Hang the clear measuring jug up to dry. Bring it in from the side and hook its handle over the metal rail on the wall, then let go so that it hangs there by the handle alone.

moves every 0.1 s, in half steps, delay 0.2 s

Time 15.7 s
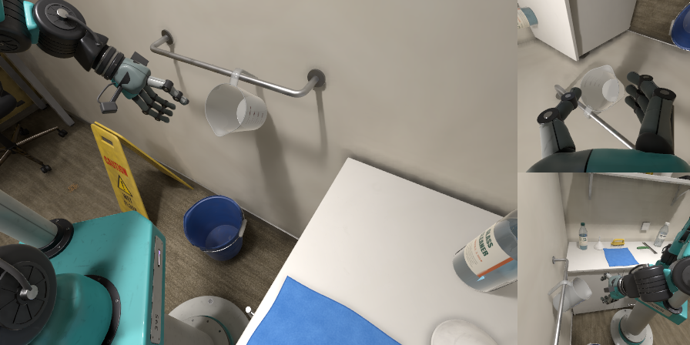C553 R444591367564577498427561531061t500461622i519537623m500537623r481537623

hold
hold
hold
hold
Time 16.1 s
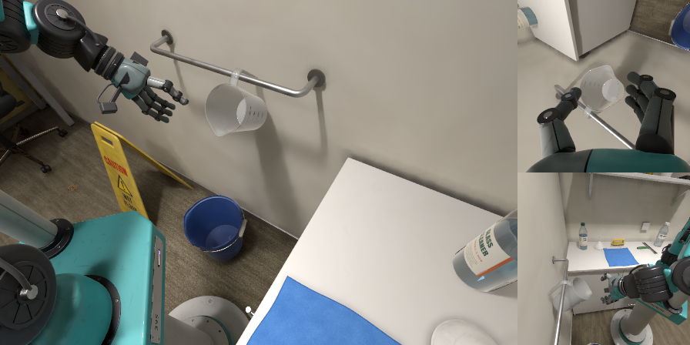C553 R444591367564577498427561531061t500461622i519537623m500537623r481537623

hold
hold
hold
hold
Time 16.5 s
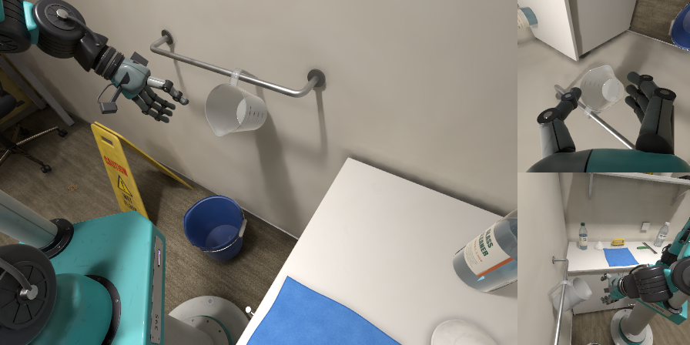C553 R444591367564577498427561531061t500461622i519537623m500537623r481537623

done
